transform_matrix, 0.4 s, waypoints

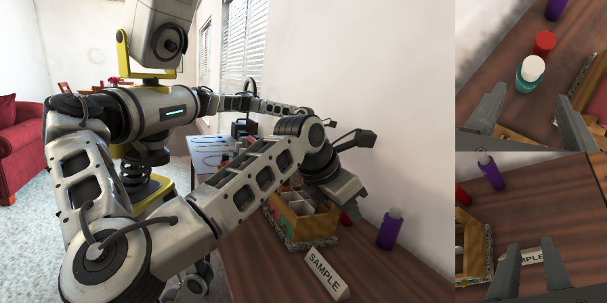R 548 -52 236, 52 42 -74, 62 -79 -1, 23. L 520 361 172, 50 -29 -82, -50 -87 0, 54. Base. Camera 459 -486 473, -34 88 -33, 92 38 5
right matrix: 0.588 0.618 0.522 0.548 0.457 -0.787 0.415 -0.052 0.667 -0.005 -0.745 0.236; gripper: 0.023
left matrix: 0.709 -0.500 0.497 0.520 -0.409 -0.866 -0.288 0.361 0.574 0.002 -0.819 0.172; gripper: 0.054
base: 0.000 0.000 0.000

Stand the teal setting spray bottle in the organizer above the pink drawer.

right matrix: 0.588 0.618 0.522 0.548 0.457 -0.786 0.415 -0.052 0.667 -0.006 -0.745 0.236
left matrix: 0.706 -0.507 0.494 0.561 -0.415 -0.862 -0.293 0.339 0.574 0.002 -0.819 0.138
